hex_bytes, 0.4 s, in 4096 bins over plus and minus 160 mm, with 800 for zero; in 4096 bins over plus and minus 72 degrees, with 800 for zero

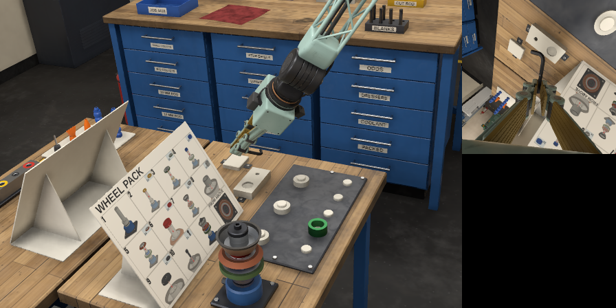R -52 816 1435, -50 77 38, -11 38 -92, 7. Camera 977, -5 50 86, 100 9 0

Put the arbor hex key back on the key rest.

83A6479847827C8647FFF
